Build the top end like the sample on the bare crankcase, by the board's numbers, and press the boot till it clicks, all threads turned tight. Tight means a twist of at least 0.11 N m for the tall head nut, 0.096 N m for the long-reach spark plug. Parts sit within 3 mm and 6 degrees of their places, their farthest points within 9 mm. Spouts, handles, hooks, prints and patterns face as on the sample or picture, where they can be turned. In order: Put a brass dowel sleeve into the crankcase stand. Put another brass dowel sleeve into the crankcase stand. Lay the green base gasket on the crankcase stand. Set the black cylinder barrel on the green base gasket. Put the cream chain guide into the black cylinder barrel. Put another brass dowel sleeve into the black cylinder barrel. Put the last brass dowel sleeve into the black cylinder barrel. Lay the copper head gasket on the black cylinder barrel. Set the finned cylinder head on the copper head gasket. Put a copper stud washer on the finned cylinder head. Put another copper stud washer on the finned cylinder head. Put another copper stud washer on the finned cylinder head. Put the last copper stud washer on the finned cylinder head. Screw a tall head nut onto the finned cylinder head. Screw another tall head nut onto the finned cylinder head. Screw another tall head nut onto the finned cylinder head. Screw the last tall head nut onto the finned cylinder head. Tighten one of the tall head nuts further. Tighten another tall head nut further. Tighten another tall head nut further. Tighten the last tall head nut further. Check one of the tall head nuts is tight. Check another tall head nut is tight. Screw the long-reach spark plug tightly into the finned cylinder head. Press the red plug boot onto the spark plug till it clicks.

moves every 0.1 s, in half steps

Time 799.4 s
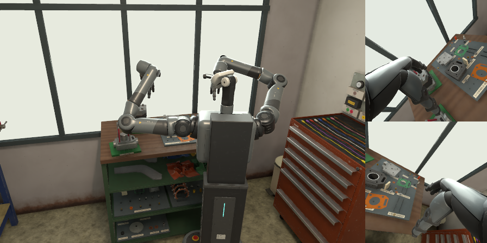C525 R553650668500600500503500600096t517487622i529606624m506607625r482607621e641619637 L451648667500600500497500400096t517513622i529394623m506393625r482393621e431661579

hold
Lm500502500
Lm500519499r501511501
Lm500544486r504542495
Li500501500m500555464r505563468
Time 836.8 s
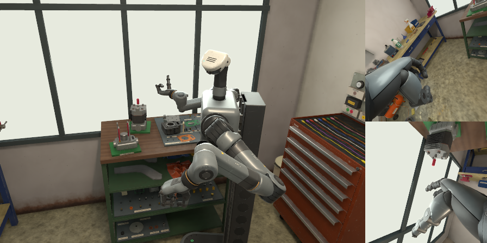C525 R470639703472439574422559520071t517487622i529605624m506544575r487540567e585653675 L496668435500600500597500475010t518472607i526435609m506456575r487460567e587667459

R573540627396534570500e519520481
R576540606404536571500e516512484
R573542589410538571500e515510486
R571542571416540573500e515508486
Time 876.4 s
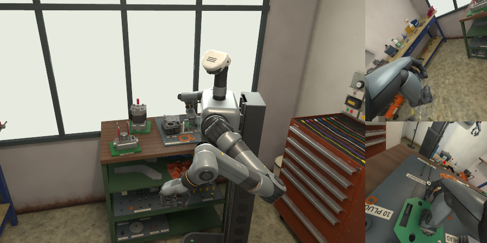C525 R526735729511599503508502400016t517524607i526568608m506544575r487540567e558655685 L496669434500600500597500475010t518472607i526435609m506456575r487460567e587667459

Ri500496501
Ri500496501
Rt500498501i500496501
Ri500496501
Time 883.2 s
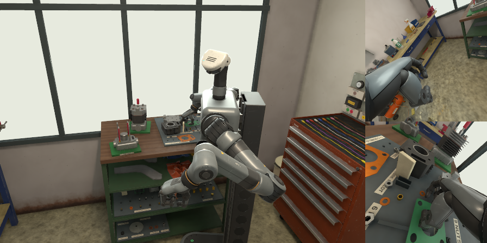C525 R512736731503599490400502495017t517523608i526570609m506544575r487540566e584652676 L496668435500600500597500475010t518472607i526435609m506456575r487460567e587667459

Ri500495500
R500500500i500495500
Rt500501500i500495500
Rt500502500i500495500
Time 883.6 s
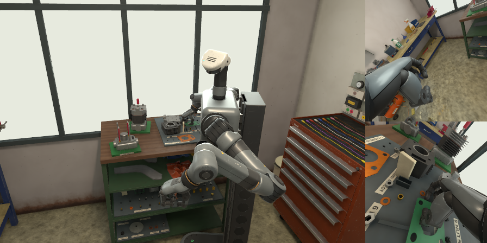C525 R512736731503599490400502495011t517526608i525563609m506544575r487540566e584652676 L496668435500600500597500475010t518472607i526435609m506456575r487460567e587667459

Rt500503500i500495500
Rt500503500i500495500
Rt500503500i500495500
Rt500500499i500499499
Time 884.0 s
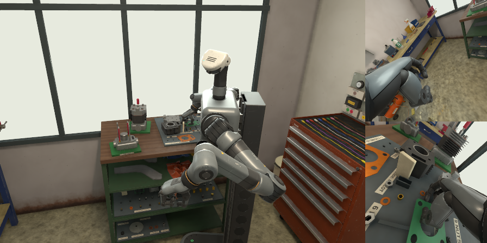C525 R512736731503599490400502495005t517529608i525558609m506544575r487540566e584652676 L496668435500600500597500475010t518472607i526435609m506456575r487460567e587667459

Rt501502498i500497497m500500498r500500499
Rt501504499i500496498m500500497r500500497
R500498500t500504499
R500496500m500500497r500500497
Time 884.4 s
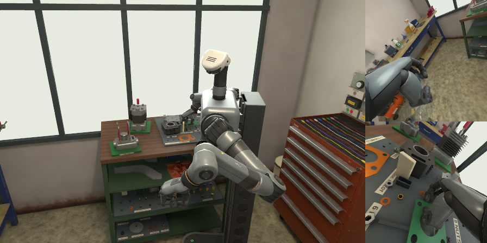C525 R512736731503599490400502495004t517530607i525558609m506544572r487540564e584652676 L496668435500600500597500475010t518472607i526435609m506456575r487460567e587667459

R500492500m500500497r500501498
R500486500t501504499i500495498m500500497r500501498
R500478500
R500472500
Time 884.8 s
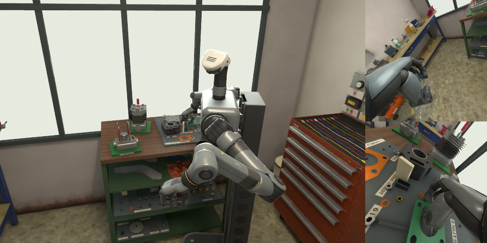C525 R512732731503599490400502495004t517530608i525557609m506544569r487541561e585650676 L496668435500600500597500475010t518472607i526435609m506456575r487460567e587667459

R500472500
R499476497
R500484500
R500490500
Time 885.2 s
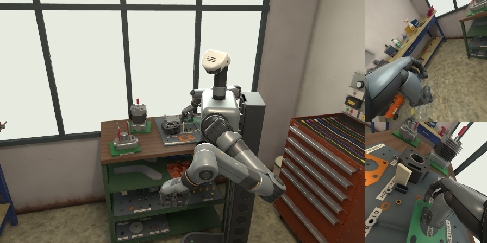C525 R512728731503599490400502495004t517530608i525557609m506544569r487541561e586648676 L496668435500600500597500475010t518472607i526435609m506456575r487460567e587667459

hold
hold
hold
R495486496e506512494
R487468489e513518487
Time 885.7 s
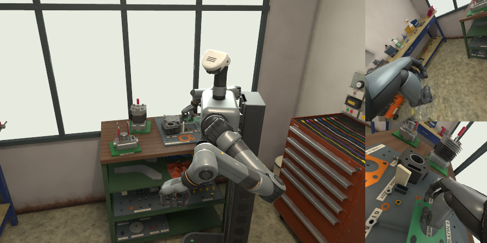C525 R511726731503599490400502495004t517530608i525557609m506544569r487541561e587649675 L496668435500600500597500475010t518472607i526435609m506456575r487460567e587667459

R465450471e514522484
R440440452e508532484
R420438437e498540487
R410444429502498501500e489520501
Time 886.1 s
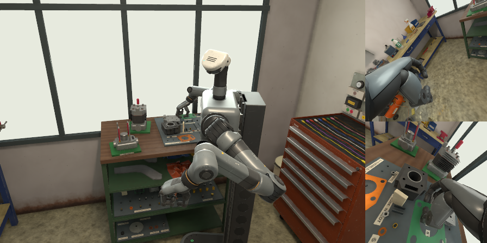C525 R500715721503599490400502495004t517530608i525557609m506544569r487541561e589655672 L496668435500600500597500475010t518472607i526435609m506456575r487460567e587667459

R406452428
R405458425
R405462425
R404464423502498501500
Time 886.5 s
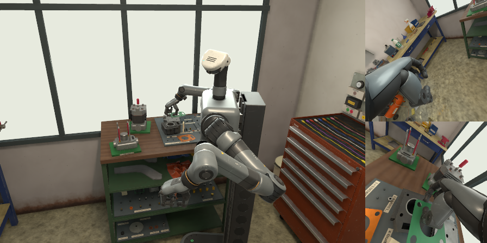C525 R483706707503600491400503494004t517530608i525557609m506544569r487541561e583653676 L496668435500600500597500475010t518472607i526435609m506456575r487460567e587667459

R403464420e451480532
R403466420e440476534
R400468421499500502500e433470534
R402470422e423464533
